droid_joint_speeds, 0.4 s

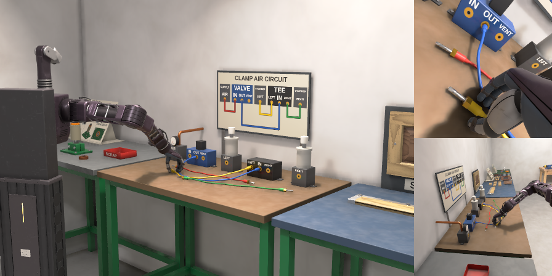R joints 87 112 -116 115 38 -45 75, 292 -521 14, 2 2 -100, 71 -71 1, 26, tips 12 20 104, 17 59 105, 3 59 105, -11 59 102, -23 61 92. Torso joints 687. Base. Camera -1902 -1260 549, 95 25 -16, 25 -97 0

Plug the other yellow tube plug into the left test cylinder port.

[-0.03, 0.01, 0.15, 0.06, 0.10, -0.10, -0.07, 0.95, 0.003, 0.027, -0.008, 0.000, -0.013, -0.003, 0.001, -0.009, -0.004, -0.001, -0.011, 0.000, 0.000, -0.010, 0.000, 0.000, 0.000, 0.000, 0.000]
